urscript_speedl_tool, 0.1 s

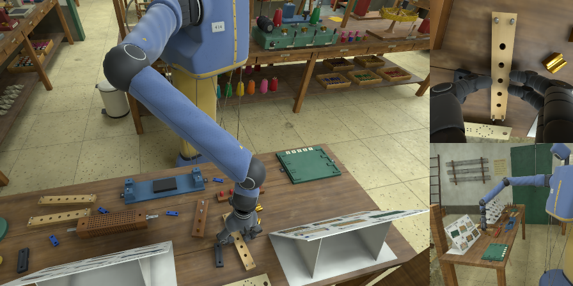R 105 863 405, 1 100 -1, 94 0 35, 28, tips 0 -28 158, 15 23 159, -15 23 160. Base. Camera 880, 2 68 73, 100 -2 0

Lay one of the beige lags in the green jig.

speedl(in_tool([-0.002, 0.001, -0.049, 0.00, 0.00, 0.00]), a=5)
rq_move(233)
set_thumb([0.000, 0.012, -0.002])
set_index([0.000, 0.000, 0.000])
set_middle([0.000, 0.000, 0.000])
set_base([0.000, 0.000, 0.00])
